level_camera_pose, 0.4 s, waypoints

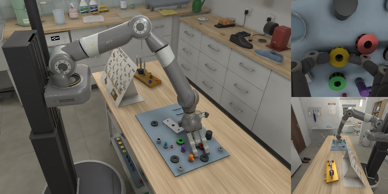R 254 923 932, 18 98 -3, 23 -7 -97, 35, tips 0 -31 157, 30 118 162, 0 27 159, -30 119 162. Base. Camera 936, 0 57 82, 100 0 0
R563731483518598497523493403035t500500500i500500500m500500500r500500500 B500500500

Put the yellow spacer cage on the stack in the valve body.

R563727483518598497523493403021t500507498i500487508m500490497r500487508
